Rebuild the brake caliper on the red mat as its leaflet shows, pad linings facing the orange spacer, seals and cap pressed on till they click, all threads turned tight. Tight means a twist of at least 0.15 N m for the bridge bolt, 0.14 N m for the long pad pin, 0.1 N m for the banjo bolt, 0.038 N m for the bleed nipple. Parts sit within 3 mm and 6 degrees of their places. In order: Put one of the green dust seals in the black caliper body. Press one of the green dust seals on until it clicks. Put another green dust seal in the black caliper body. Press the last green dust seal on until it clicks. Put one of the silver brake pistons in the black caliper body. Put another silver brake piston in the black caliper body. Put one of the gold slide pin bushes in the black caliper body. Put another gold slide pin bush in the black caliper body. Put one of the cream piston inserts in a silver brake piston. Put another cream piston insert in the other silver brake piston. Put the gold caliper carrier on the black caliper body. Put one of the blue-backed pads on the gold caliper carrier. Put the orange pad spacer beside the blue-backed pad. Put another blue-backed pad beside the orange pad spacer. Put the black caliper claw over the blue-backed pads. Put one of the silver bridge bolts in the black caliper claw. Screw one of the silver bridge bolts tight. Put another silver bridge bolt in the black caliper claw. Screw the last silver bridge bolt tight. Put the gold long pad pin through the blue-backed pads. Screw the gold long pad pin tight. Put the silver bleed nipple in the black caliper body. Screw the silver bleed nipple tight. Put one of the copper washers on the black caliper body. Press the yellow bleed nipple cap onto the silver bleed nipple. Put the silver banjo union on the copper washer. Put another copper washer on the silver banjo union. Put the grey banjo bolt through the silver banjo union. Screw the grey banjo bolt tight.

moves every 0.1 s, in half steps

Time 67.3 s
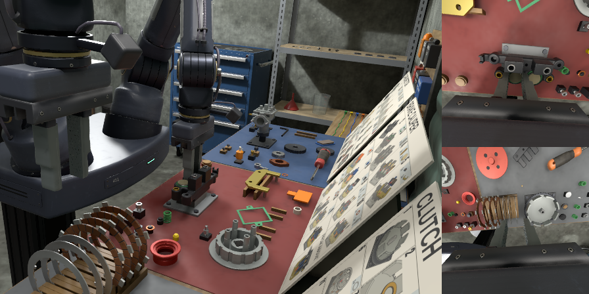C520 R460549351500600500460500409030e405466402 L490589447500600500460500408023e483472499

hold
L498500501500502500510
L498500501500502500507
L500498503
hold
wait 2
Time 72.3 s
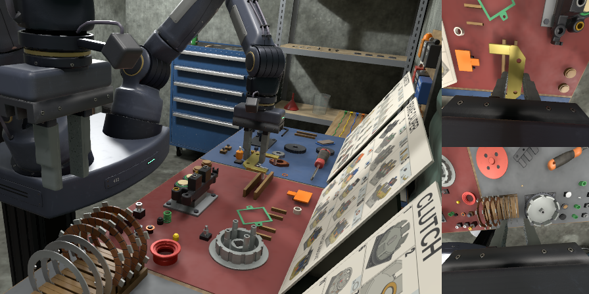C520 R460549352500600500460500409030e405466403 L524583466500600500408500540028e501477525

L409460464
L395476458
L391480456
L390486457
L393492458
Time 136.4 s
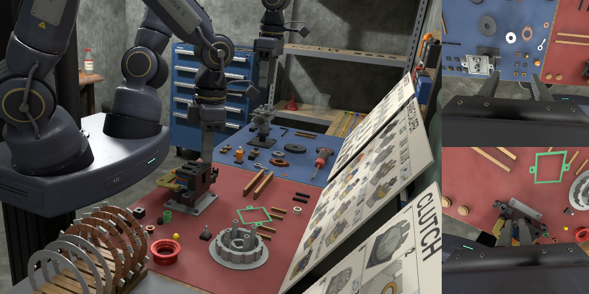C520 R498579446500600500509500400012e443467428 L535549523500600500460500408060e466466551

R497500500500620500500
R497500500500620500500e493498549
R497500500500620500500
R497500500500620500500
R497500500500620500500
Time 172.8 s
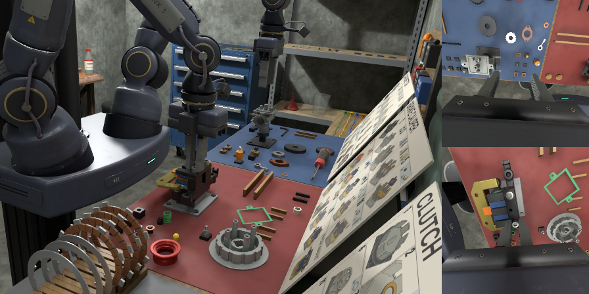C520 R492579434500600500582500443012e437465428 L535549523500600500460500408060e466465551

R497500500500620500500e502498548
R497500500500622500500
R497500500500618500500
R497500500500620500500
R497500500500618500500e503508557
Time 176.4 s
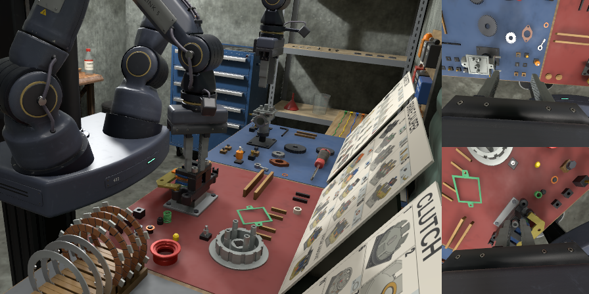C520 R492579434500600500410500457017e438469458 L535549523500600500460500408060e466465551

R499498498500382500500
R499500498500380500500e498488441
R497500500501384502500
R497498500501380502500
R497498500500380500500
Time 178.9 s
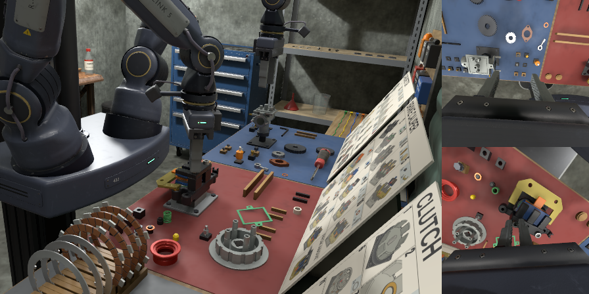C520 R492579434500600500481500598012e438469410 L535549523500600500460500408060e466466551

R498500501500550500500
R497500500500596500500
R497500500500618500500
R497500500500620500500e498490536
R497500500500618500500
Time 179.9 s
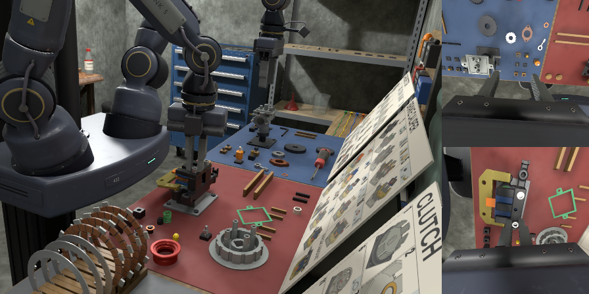C520 R492579434500600500596500473012e437465425 L535549523500600500460500408060e466465551

R497500500500620500500
R497500500500620500500e500498546
R497500500500618500500
R497500500500620500500
R497500500498618501500
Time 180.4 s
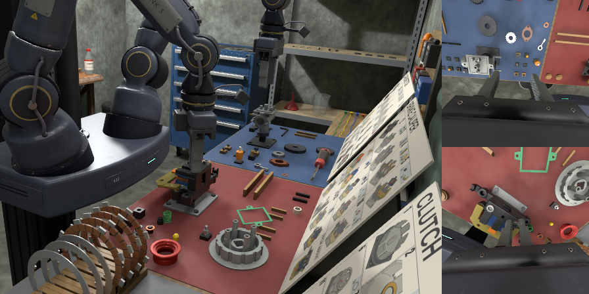C520 R492579434500600500518500402012e437465436 L535549523500600500460500408060e466466551

R497500500498620501500e504506558
R497500500500620500500
R497500500500620500500
R497500500500620500500e506514561
R497500500500620500500
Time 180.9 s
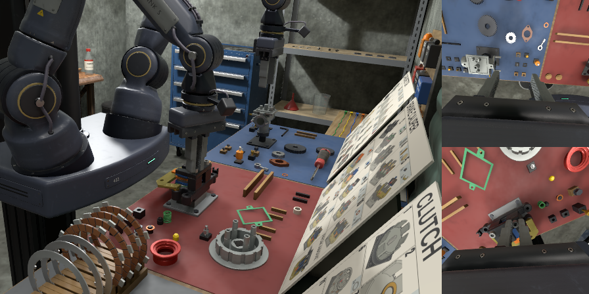C520 R492579434500600500419500441012e438467451 L535549523500600500460500408060e466466551

R497500500499620498500
R497500500499620498500
R497500500500620500500e511532568
R497500500500618500500
R497500500498620501500
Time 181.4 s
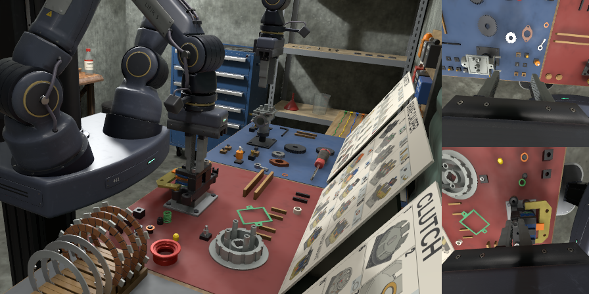C520 R492579434500600500412500547011e440474469 L535549523500600500460500408060e466466551

R497500500498618501500
R497500500500620500500
R497500500499620498500e514548556
R497500500499620498500
R497500500500612500500
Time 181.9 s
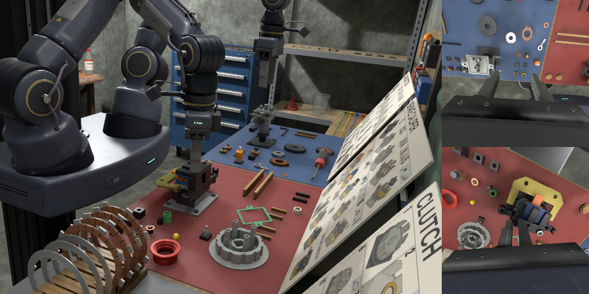C520 R492579434500600500503500600011e443486484 L535549523500600500460500408060e466465551

R497500500500570500500
R497500500500526500500
hold
hold
R497500500500498500510
R497500500500490500506e501502502
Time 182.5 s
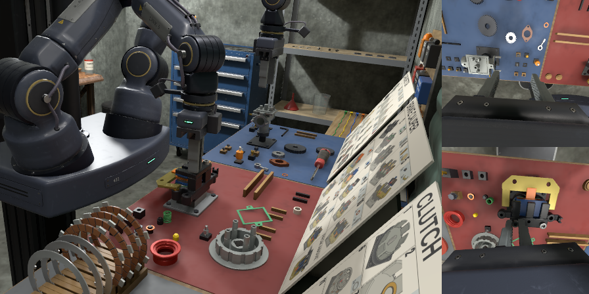C520 R492579434500600500525500597011e444489487 L535549523500600500460500408060e466465551

R497500500500450500500e498486487
R497500500500406500500
R496500498500386500500
R498498497500380500500
R499498498500382500500
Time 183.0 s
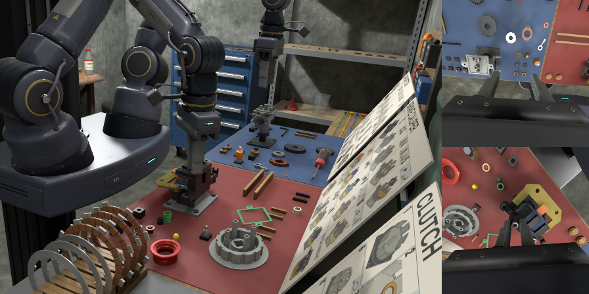C520 R492580434500600500447500585017e442480478 L535549523500600500460500408060e466465551

R498498501500380500500e488462445
R497498500500380500500
R497498500500380500500
R497498500500380500500
R497500500500380500500e495476440
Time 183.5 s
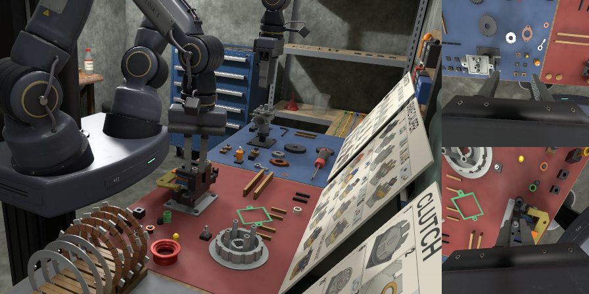C520 R492579434500600500400500499017e439470461 L535549523500600500460500408060e466465551

R497500500501382502500
R497498500501382502500
R499498498500380500500
R497498500500382500500e497490446
R497498500500382500500
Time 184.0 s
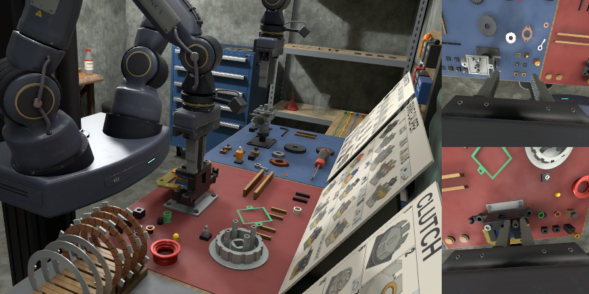C520 R492580434500600500467499406017e438466445 L535549523500600500460500408060e466465551

R497498500502380499500
R497500500500382500500
R499500498500380500500e502500457
R499498498500382500500
R497498500500382500500
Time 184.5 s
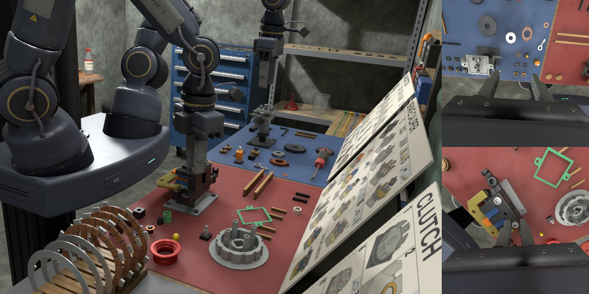C520 R492579434500600500570500429017e437465431 L535549523500600500460500408060e466466551

R497498500500380500500
R497500500500382500500
R497500500500382500500e502504467
R497498500500380500500
R497498500500382500500
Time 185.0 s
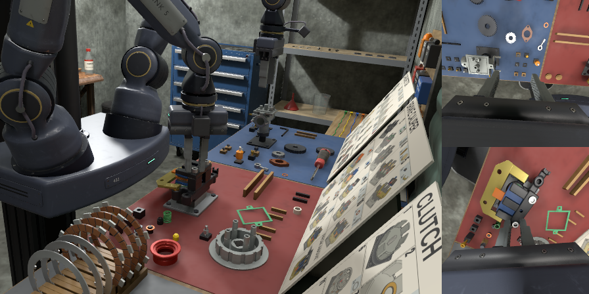C520 R492579434500600500597500523017e438466420 L535549523500600500460500408060e466466551

R497500500500388500500
R497500500500414500500
R498498501500444500500
R498498501500458500500
R498498501500462500500
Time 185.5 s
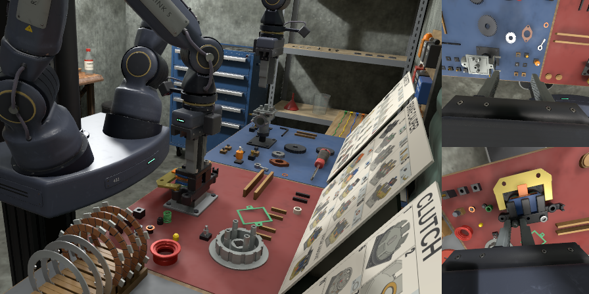C520 R492579434500600500548500588017e438468414 L535549523500600500460500408060e466466551

R497500500500460500500e501502494
R497500500502454499500
R497500500502428499500
R499498498500406500490
R499498498500432500500
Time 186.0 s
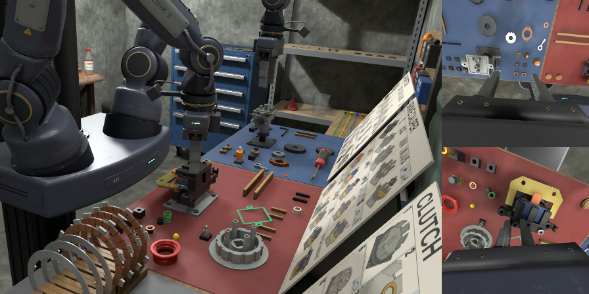C520 R492579434500600500491500600017e438469410 L535549523500600500460500408060e466466551

hold
R497500500500496500500
hold
hold
R497500500500510500500
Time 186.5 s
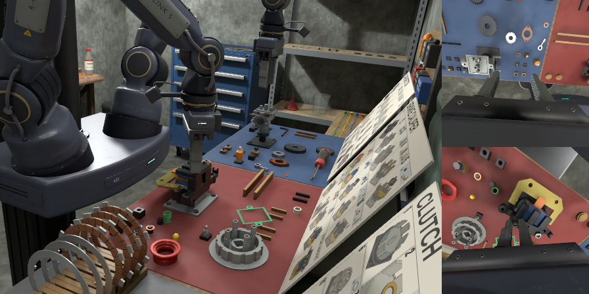C520 R492579434500600500480500598012e439469409 L535549523500600500460500408060e466466551

R497500500500550500500e499494520
R497500500500594500500
R497500500500616500500
R497500500500620500500
R497500500498618501500
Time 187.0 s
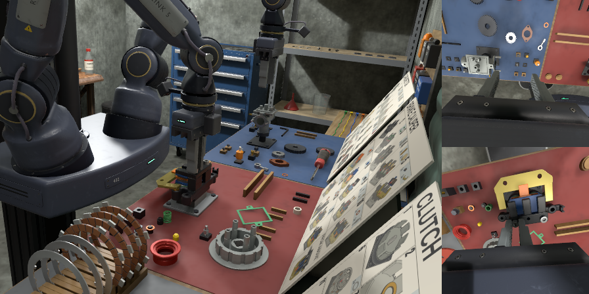C520 R492579434500600500558500581012e438467415 L535549523500600500460500408060e466466551

R497500500498618501500
R497500500500620500500e499492540
R497500500500620500500
R497500500500620500500
R497500500500620500500
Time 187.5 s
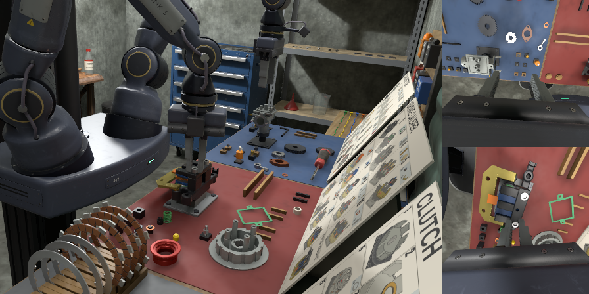C520 R492580434500600500599500484012e437465424 L535549523500600500460500408060e466466551

R497500500498622501500
R497500500498620501500e503498549
R497500500500618500500
R497500500500620500500
R497500500500620500500
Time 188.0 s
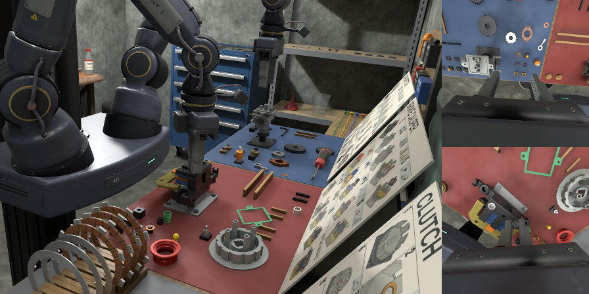C520 R492580434500600500528500404012e437465436 L535549523500600500460500408060e466466551

R497500500500618500500e503504557
R497500500500618500500
R497500500498618501500
R497500500498618501500
R497500500500620500500
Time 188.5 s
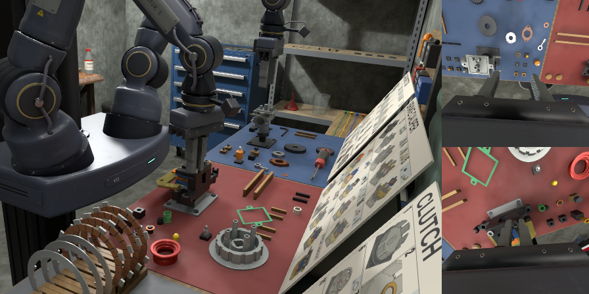C520 R492580434499600500426500433012e438467451 L535549523500600500460500408060e466465551

R497500500499620498500e506522569
R497500500499620498500
R497500500498620501500
R496500498500620500500
R496500498500620500500e511540565
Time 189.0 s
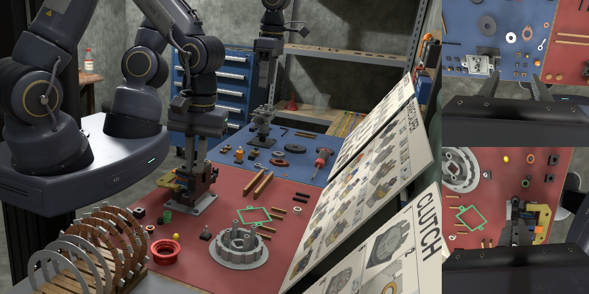C520 R492580434500600500407500538011e440474468 L535549523500600500460500408060e466465551

R496500498500614500500
R497498500500470500500
hold
hold
hold
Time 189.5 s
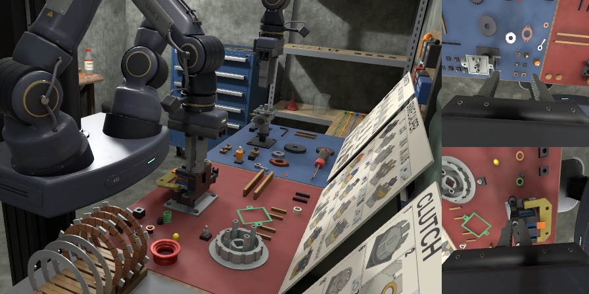C520 R492580434500600500411500545011e440475470 L535549523500600500460500408060e466465551

hold
R496500498500548500500
R495500496500598500500
R496500498500616500500
R497500500498620501500
